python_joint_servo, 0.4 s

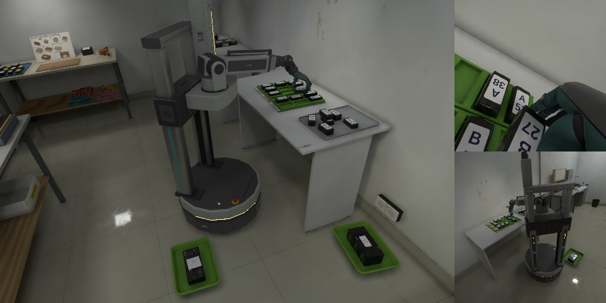R joints -46 81 27 -21 -49 35, 494 417 833, 1 -1 -100, 94 35 0, 87, tips 16 -3 122, 21 100 120, 4 99 123, -13 97 120, -28 95 102. Torso joints 611. Base. Camera 701 -1399 1587, -33 75 -57, 93 35 -8
arm.servo_j([-0.811, 1.418, 0.027, -0.364, -0.853, 0.610])
arm.gripper.move(0.087)
arm.move_thumb(0.016, -0.003, 0.122)
arm.move_index(0.021, 0.100, 0.120)
arm.move_middle(0.004, 0.099, 0.123)
arm.move_ring(-0.013, 0.097, 0.120)
arm.move_little(-0.028, 0.095, 0.102)
torso.move(0.611)
base.move(0.000, 0.000, 0.000)

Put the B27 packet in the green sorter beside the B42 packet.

arm.servo_j([-0.949, 1.386, 0.043, -0.286, -0.794, 0.489])
arm.gripper.move(0.072)
arm.move_thumb(0.016, 0.008, 0.123)
arm.move_index(0.021, 0.092, 0.122)
arm.move_middle(0.004, 0.098, 0.124)
arm.move_little(-0.028, 0.096, 0.102)
